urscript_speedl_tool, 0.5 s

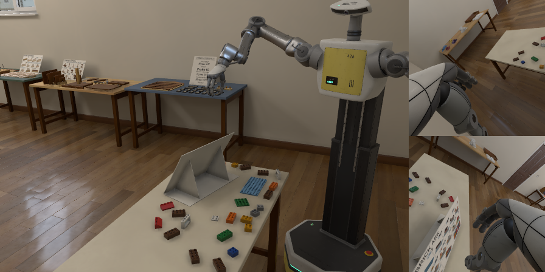R 59 420 1821, 0 100 0, -76 0 -66, 56, tips 13 15 134, 25 87 135, 6 87 135, -11 43 71. L 745 250 1173, 0 100 0, 77 0 64, 104, tips 9 10 133, 25 -112 135, 6 -113 135, -11 -113 131. Base. Camera 917, -1 34 94, 100 2 0

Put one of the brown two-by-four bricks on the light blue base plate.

speedl(in_tool([0.001, 0.000, 0.000, 0.00, 0.00, 0.00]), a=5) # right
rq_move(117) # right
set_thumb([0.000, 0.000, 0.000]) # right
set_index([0.000, 0.000, 0.000]) # right
set_middle([0.000, 0.000, 0.000]) # right
set_ring([0.000, 0.000, 0.000]) # right
speedl(in_tool([-0.001, 0.000, 0.000, 0.00, 0.00, 0.00]), a=5) # left
rq_move(0) # left
set_thumb([0.000, 0.000, 0.000]) # left
set_index([0.000, 0.000, 0.000]) # left
set_middle([0.000, 0.000, 0.000]) # left
set_ring([0.000, 0.000, 0.000]) # left
set_base([0.224, 0.152, -0.195])
